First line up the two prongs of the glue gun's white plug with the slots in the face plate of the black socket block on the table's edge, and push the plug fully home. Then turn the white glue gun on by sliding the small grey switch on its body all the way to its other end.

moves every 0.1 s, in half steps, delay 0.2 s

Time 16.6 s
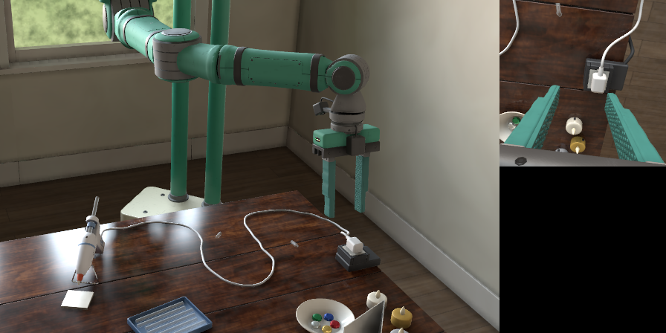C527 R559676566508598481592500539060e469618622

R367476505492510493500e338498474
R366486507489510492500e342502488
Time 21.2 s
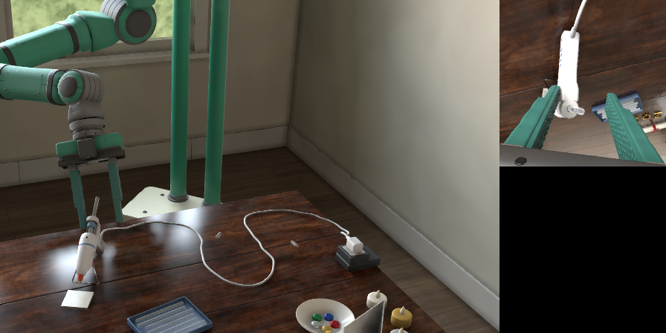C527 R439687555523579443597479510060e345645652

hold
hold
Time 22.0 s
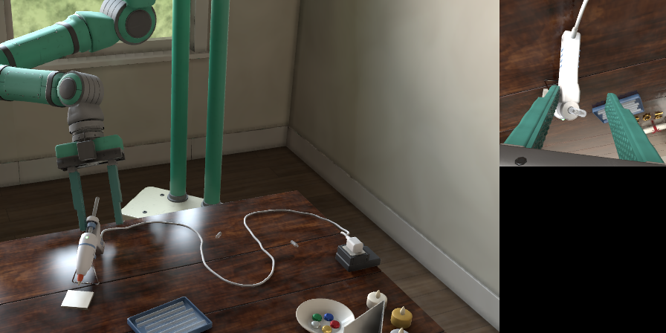C527 R438687554523579443597479510060e346645652

R500500500
R500498500
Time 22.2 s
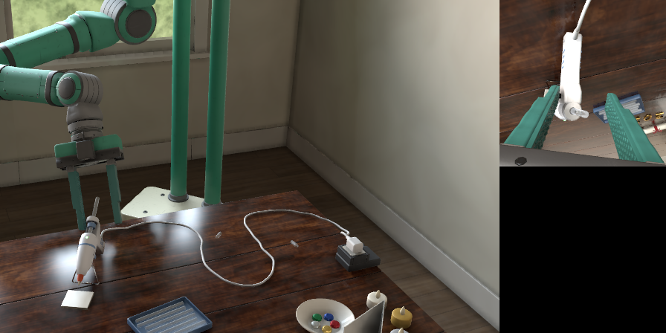C527 R438687555523579443597479510060e345645653

R496488506
R490476516
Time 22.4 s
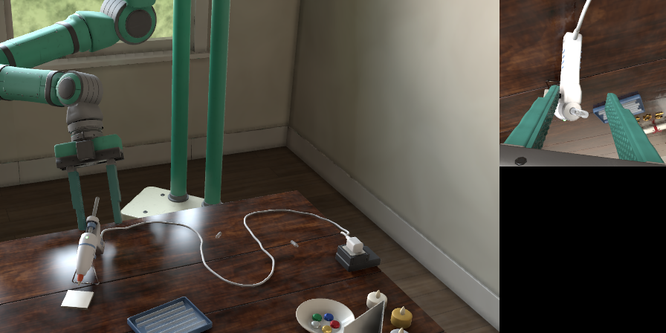C527 R438687555523579443597479510060e345645653

R484462527
R480452533500500500522
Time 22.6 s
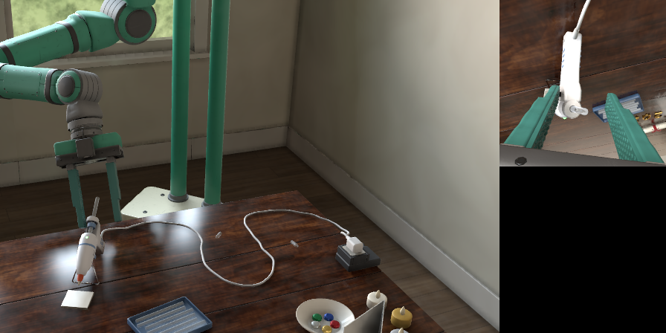C527 R438686556523579444597479510060e345644653

R479438534e478470524
R475426532500500500539
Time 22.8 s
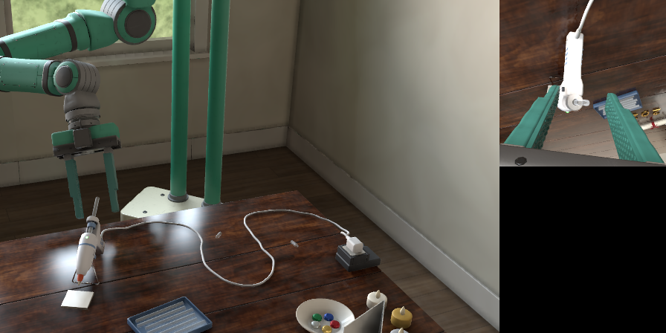C527 R436681559523579443597479510061e343642655

R477424526
R476432515500500500516
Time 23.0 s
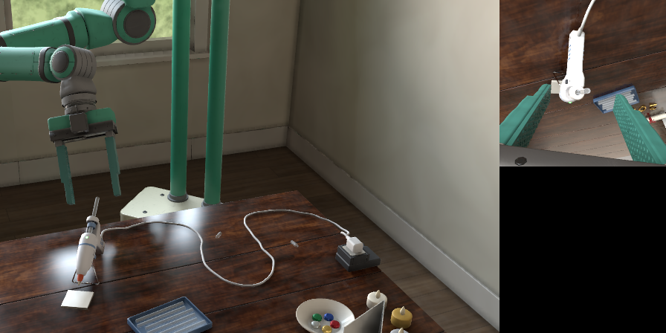C527 R434676562523579443597479510082e340639658

R482448508
R486464504
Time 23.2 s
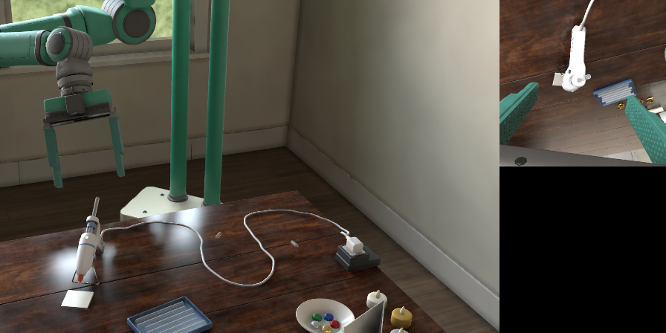C527 R431666565523579443597479510127e338634660

R495482503
hold
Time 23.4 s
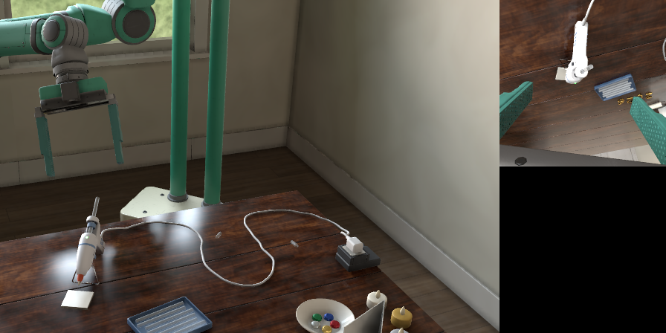C527 R429660566523579443597479510128e337630661

R502500499
R504500498
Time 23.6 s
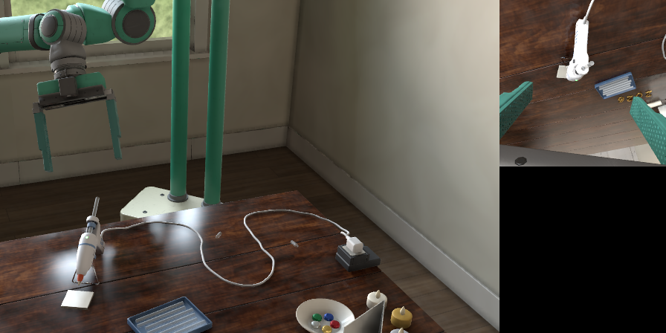C527 R428659566523579443597479510128e336628662

hold
hold
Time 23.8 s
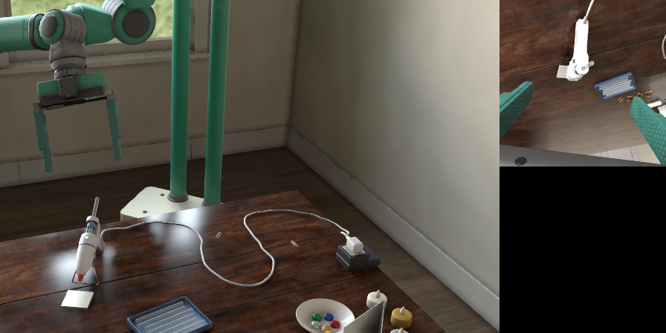C527 R428659566523579443597479510128e336628662

hold
R500500500
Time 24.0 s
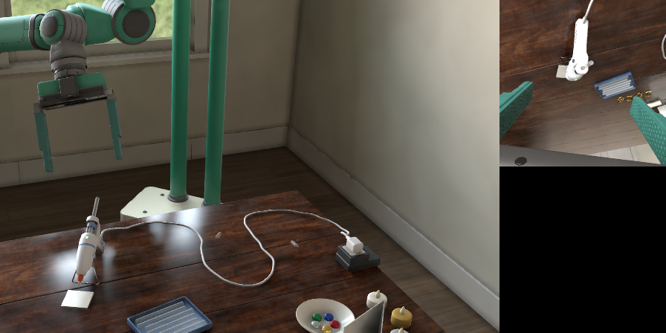C527 R429659566523579443597479510128e337628662

hold
hold
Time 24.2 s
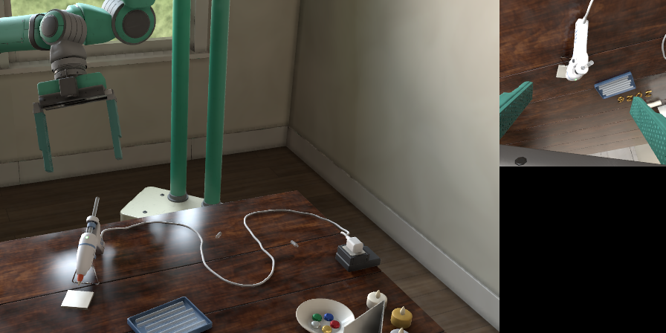C527 R429659566523579443597479510128e337628662

hold
hold
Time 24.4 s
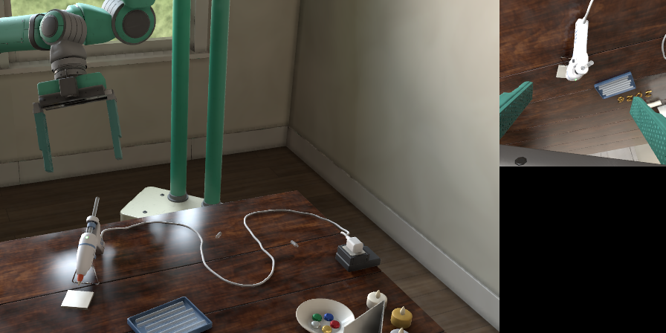C527 R429659566523579443597479510128e337628662

hold
R499498503
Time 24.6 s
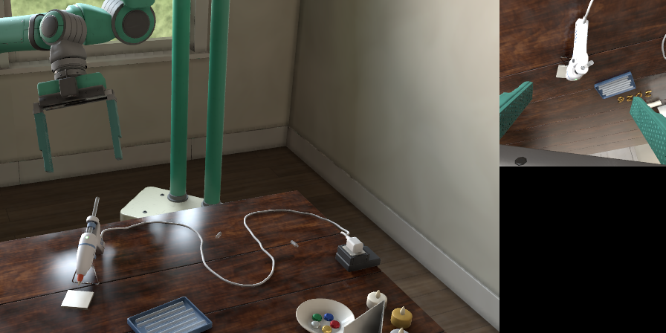C527 R429659566523579443597479510128e337628661

hold
R500500500
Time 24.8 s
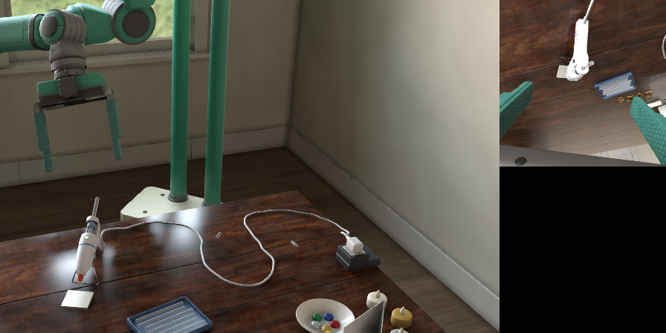C527 R428659566523579443597479510128e336628662

R504500498
hold
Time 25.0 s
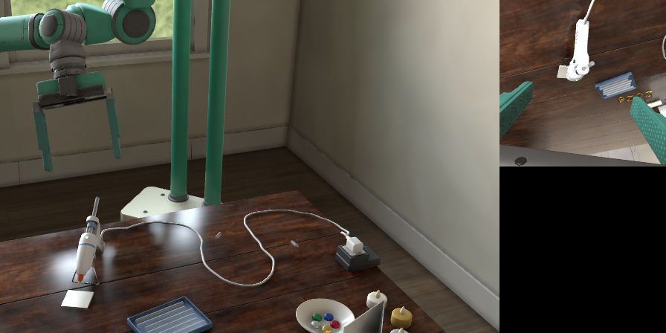C527 R428659567523579443597479510128e336628662

R502500499
R500500500
R504498503
R496500502
hold
R495500498
done
